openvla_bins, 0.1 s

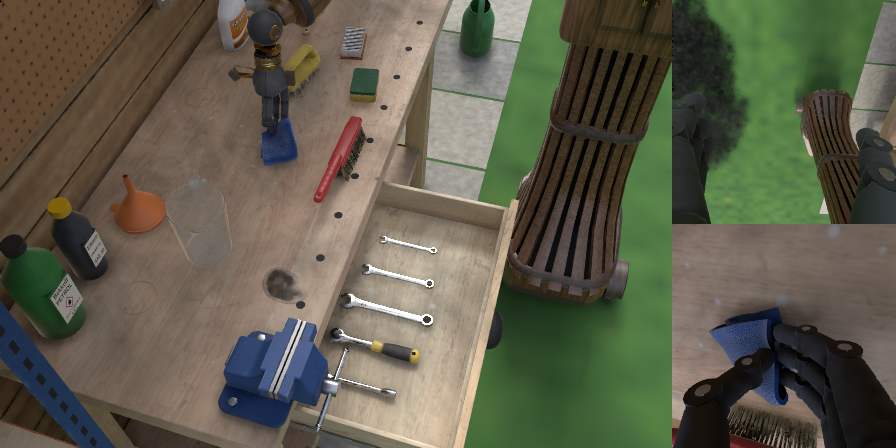R -146 -240 1649, 3 77 64, 14 -64 76, 2, tips 0 -18 145, 23 1 145, 0 2 147, -23 -1 145. L 901 -135 1200, 5 62 78, -95 -22 23, 126, tips 0 76 145, 23 -74 147, 0 -74 147, -23 -74 147. Camera 1350, -5 -62 -78

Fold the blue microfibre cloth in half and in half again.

128 128 125 128 128 128 0 128 128 128 128 128 128 128 128 128 128 128 128 128 128 128 128 128 128 255 128 128 128 128 128 128 128 128 128 128 128 128
